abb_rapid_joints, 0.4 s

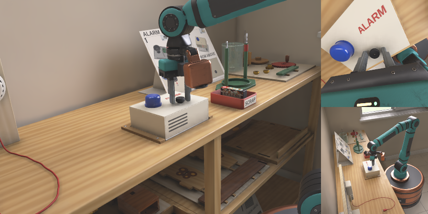R joints -3 -16 122 0 73 -139, 478 23 90, 1 0 -100, -61 -79 0, 40. Camera 84 771 358, 50 -80 -33, -86 -51 -6
MoveAbsJ [-3.1,-16.4,122.5,0.0,73.4,-139.0], vmax, fine, tool0;
g_MoveTo 39.8;

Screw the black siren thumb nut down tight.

MoveAbsJ [-3.1,-16.4,122.5,0.1,73.5,-148.8], vmax, fine, tool0;
g_MoveTo 0.0;
